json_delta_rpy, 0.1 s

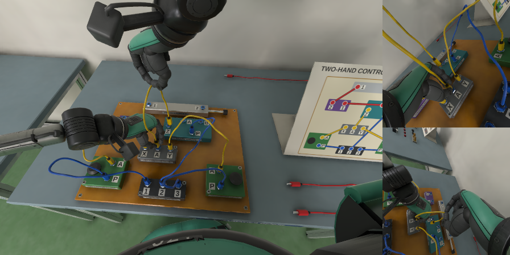R 407 4 1081, 0 0 -100, 82 57 0, 0, tips 17 39 107, 19 52 107, 7 45 63, -10 43 56, -22 42 51. L 387 31 882, -3 -17 -99, -71 70 -10, 6, tips 16 -35 124, 24 -56 125, 6 -56 125, -10 -43 56, -22 -41 51. Base. Head -11 49. Camera 116 -15 1316, 57 -13 -81, -20 -98 2

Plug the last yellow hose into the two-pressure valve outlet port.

{"left": {"position": {"x": -0.3, "y": 0.5, "z": -3.8}, "grip": 0.00, "thumb": {"thumb_x": 0.0, "thumb_y": -1.0, "thumb_z": -1.0}}}
